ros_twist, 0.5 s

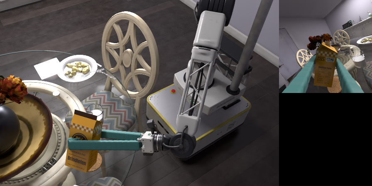R 988 249 912, 70 -68 -22, -67 -50 -55, 96. Camera 1134 888 1853, -38 -56 -74, -84 55 1

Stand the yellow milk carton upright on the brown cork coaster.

twist: {linear: {x: 0.004, y: 0.026, z: -0.014}, angular: {x: -0.41, y: 0.53, z: 0.01}}
gripper: {position: 0.080}
